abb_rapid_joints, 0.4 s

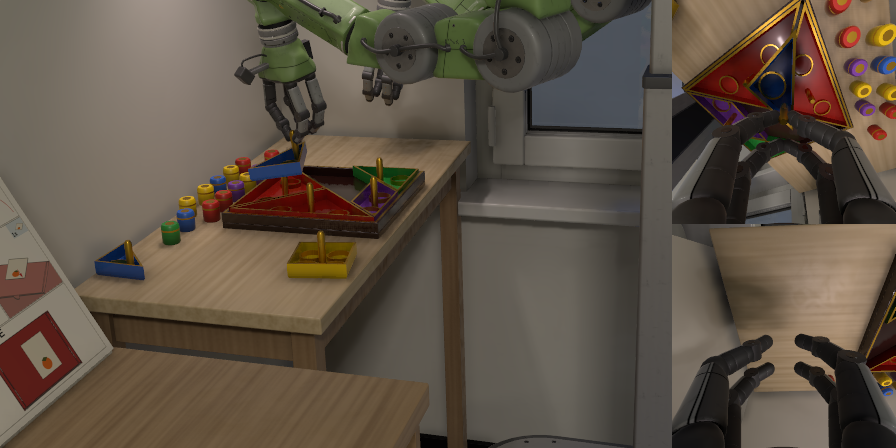R joints 23 -26 68 78 125 146 9, 445 -336 854, 17 0 -98, 0 100 0, 24, tips 18 -20 146, 18 20 146, -18 20 146, -18 -20 146. L joints -23 -4 78 37 131 147 -64, 477 -20 872, -10 -15 -98, 85 -52 -1, 4, tips 18 9 146, 18 -11 146, -18 -5 145, -18 5 145. Torso joints 638. Base. Camera -202 1566 1340, 35 -87 -34, -94 -35 -6
T_ROB_R: MoveAbsJ [23.5,-25.5,68.5,78.4,125.5,146.4,9.5], vmax, fine, tool0;
T_ROB_R: g_MoveTo 23.6;
T_ROB_R: Set_thumb [18.1,-19.6,146.4];
T_ROB_R: Set_index [18.4,20.0,146.2];
T_ROB_R: Set_middle [-18.4,19.6,146.4];
T_ROB_R: Set_ring [-18.4,-19.6,146.3];
T_ROB_L: MoveAbsJ [-23.3,-4.3,78.2,37.0,131.2,147.2,-63.8], vmax, fine, tool0;
T_ROB_L: g_MoveTo 4.3;
T_ROB_L: Set_thumb [18.3,9.3,145.7];
T_ROB_L: Set_index [18.4,-11.0,145.9];
T_ROB_L: Set_middle [-18.4,-4.5,145.2];
T_ROB_L: Set_ring [-18.4,5.2,145.0];
Set_torso [638.3];
Set_base [0.0,0.0,0.0];

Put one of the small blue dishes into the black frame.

T_ROB_R: MoveAbsJ [23.5,-25.5,68.5,78.4,125.5,146.5,9.4], vmax, fine, tool0;
T_ROB_R: g_MoveTo 24.1;
T_ROB_R: Set_thumb [18.0,-19.6,146.3];
T_ROB_R: Set_index [18.4,19.9,146.3];
T_ROB_R: Set_middle [-18.4,19.3,146.8];
T_ROB_R: Set_ring [-18.4,-19.3,146.8];
T_ROB_L: MoveAbsJ [-31.4,7.5,75.1,23.2,131.5,144.4,-86.5], vmax, fine, tool0;
T_ROB_L: g_MoveTo 0.0;
T_ROB_L: Set_thumb [18.3,-11.4,134.1];
T_ROB_L: Set_index [18.4,19.4,128.1];
T_ROB_L: Set_middle [-18.4,23.6,127.0];
T_ROB_L: Set_ring [-18.4,-22.6,128.1];
Set_base [0.0,0.1,0.0];
